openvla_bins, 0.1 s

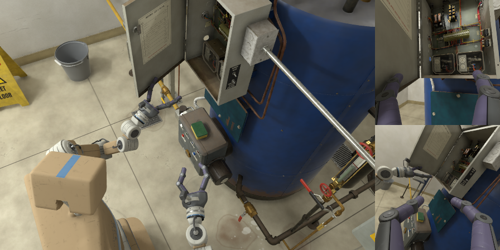R 17 157 1139, -5 -83 56, 88 -30 -37, 50, tips 0 -33 146, 0 33 146. L -91 -157 1391, 65 -75 7, 72 59 -37, 126, tips 0 75 146, 0 -74 147. Camera 1512, 3 -56 -83

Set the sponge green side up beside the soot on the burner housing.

128 128 128 128 128 128 101 128 128 128 128 128 128 123 122 132 129 133 133 255 128 128 128 128 128 128
